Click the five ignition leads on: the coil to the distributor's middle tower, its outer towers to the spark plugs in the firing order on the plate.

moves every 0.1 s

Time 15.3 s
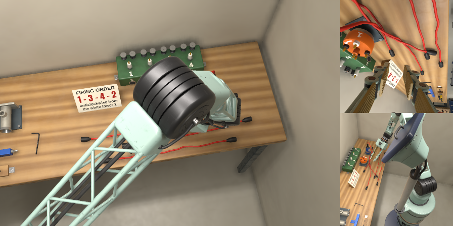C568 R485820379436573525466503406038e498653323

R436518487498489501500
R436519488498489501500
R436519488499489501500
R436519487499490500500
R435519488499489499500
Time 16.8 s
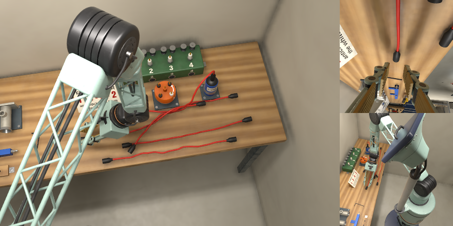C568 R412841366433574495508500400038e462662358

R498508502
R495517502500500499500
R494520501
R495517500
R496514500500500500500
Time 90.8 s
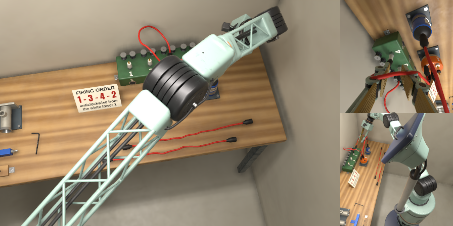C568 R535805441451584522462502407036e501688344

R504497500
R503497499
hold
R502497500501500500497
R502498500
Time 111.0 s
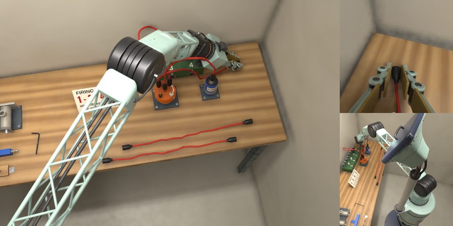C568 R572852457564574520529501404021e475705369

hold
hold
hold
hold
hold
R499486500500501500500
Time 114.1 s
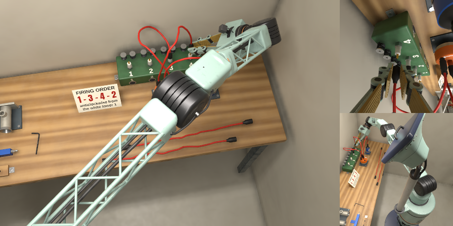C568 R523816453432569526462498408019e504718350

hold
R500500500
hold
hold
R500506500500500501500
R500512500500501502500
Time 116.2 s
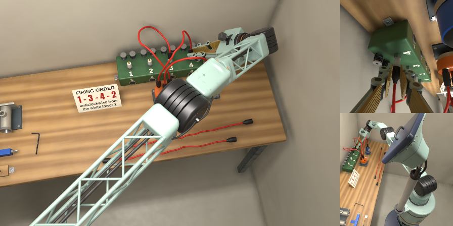C568 R523827453431567527461497408019e505729350

R499499500
hold
hold
R500499500
hold
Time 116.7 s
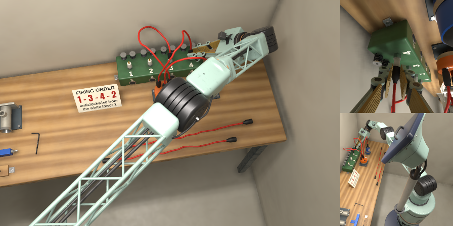C568 R523827453432568527461497408019e505727350

R500499500501500501511
hold
hold
hold
hold
hold
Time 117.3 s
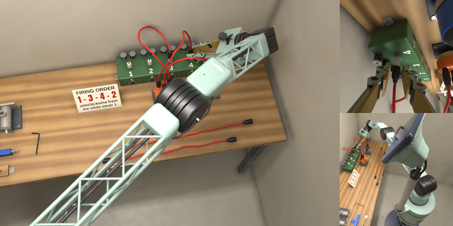C568 R523826453431567527461497408030e505728350

hold
hold
R507493497
R513486495
R512480495
R507478496500499499508
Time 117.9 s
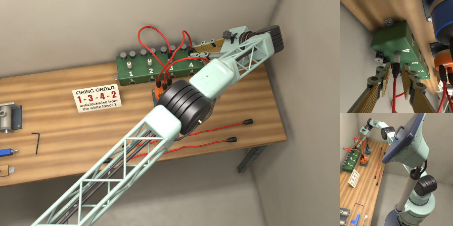C568 R527821451431567527461497408030e507727348

R502469495
R500460493499498498500
R498450489499497497500
R497444486500496496500
R495441483500495495500
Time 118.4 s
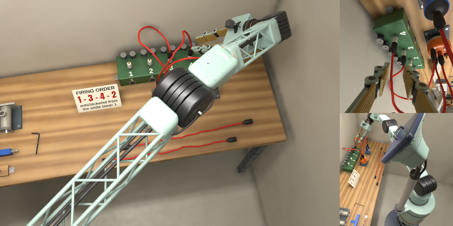C568 R527798447433570526464500407038e505702345

R493442481500494494500
R488445479500493495500
R484447476500492496500
R478455475500492497500
R472464474499493498500
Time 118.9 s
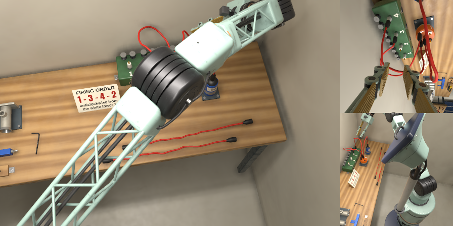C568 R519769435437575521474506404038e495666337

R466476473499493500500
R461487471499492502500
R459500466499492503500
R458511462498492504500
R462522459498492504500
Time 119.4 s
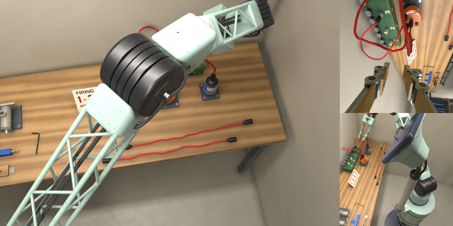C568 R499765417434574515485506401038e484645330

R466531457499491503500
R470538456499491503500
R473542457498491503500
R476547460497491504500
R477549461497492504500
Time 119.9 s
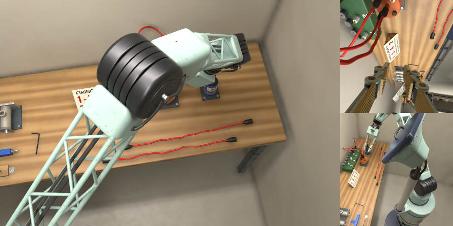C568 R482785395428569506498506400038e485644329

R478552463497492503500
R477553464497492503500
R478553467498492504500
R479553466498493504500
R480553468498493504500
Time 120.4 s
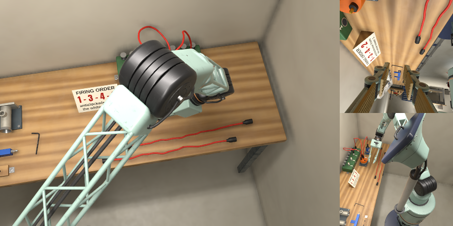C568 R470813375422563495510504401038e492660335

R479552469497493504500
R481549472497495503500
R483543476498496503500
R487534480498497502500
R490527485498498501500
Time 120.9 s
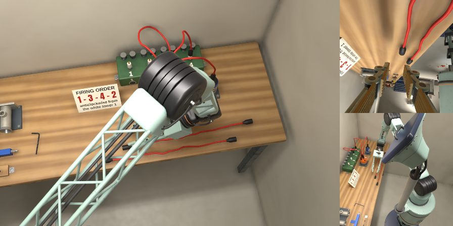C568 R460838361418555486518501402038e499681342

R494517490499498500500
hold
R500501500
hold
hold
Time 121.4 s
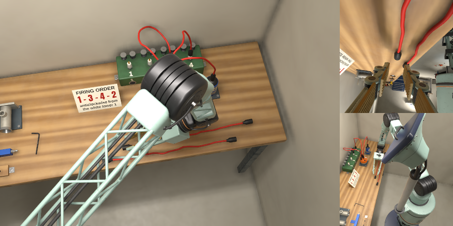C568 R459843359418555484520501402038e500685343

R498505500500500501500
R495512499499500502500
R492517499499500502500
R492517498
R493515498
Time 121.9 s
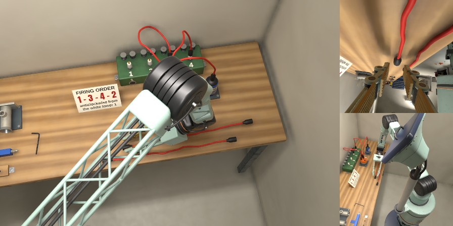C568 R456849358417553483520500402038e501692345

R495512499
R496507499
R498504499
hold
hold
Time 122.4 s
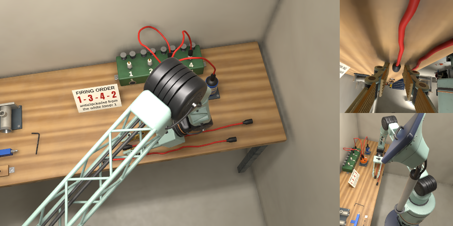C568 R454853358417553483520500402038e501695347

R500500500500500500462
hold
hold
hold
hold
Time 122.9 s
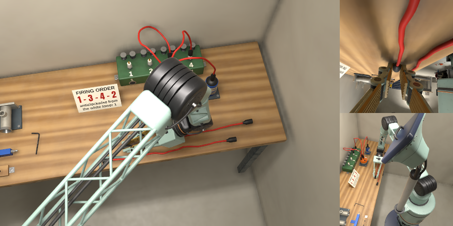C568 R454853358417553483520500402020e501695347

hold
hold
hold
R500487501499500495500
R500476502497499490500
R500473503494497483500
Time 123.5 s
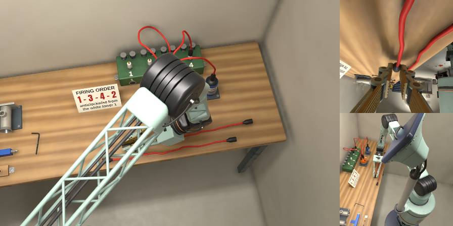C568 R454848358420558483519497402019e497686346

R500479504492496479500
R501482506491495476500
R502484508492496473500
R503485511494496471500
R505485513497496470500
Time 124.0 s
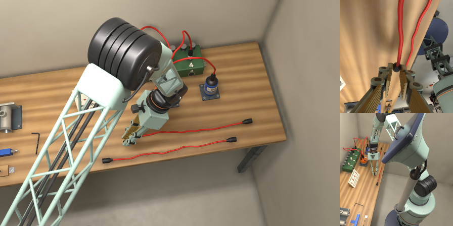C568 R455838361453583470518475405019e471658351

R508484517500496470500
R510482521502495472500
R512482525504495474500
R514483527506495476500
R516485528508496478500
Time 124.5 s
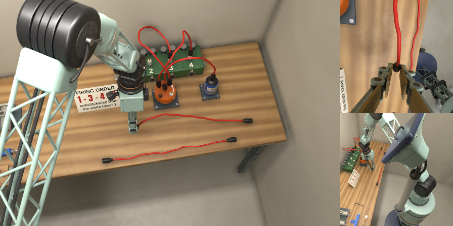C568 R461829372498596473512473404019e444640352

R517486530509496480500
R518487532509495481500
R519489532509496483500
R520490533509496484500
R520491533509496485500
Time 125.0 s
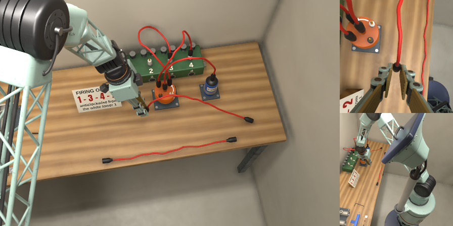C568 R471823388529595488511484402019e432635352

R519491532510496485500
R519492530510496486500
R517493527509497488500
R514494524508497490500
R511495520507498492500
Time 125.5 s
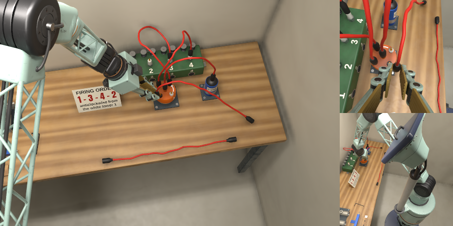C568 R480819403548588504514496401019e427637355

R508496515506498494500
R505499508
R502500503
hold
hold
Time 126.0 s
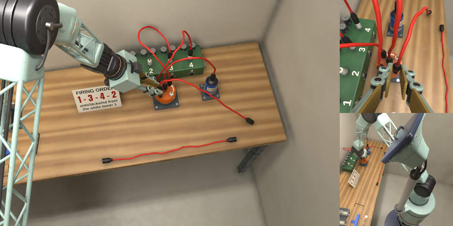C568 R483818407553585509516501401019e427638356

R500500500501500500500
hold
hold
R501505499
R501511499500501500500
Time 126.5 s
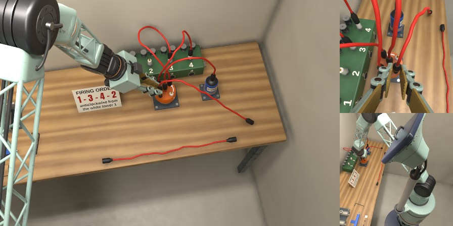C568 R483819407552585510516501401019e427638356

R501514500
R500512501
R500511500
R500512500
R500513500
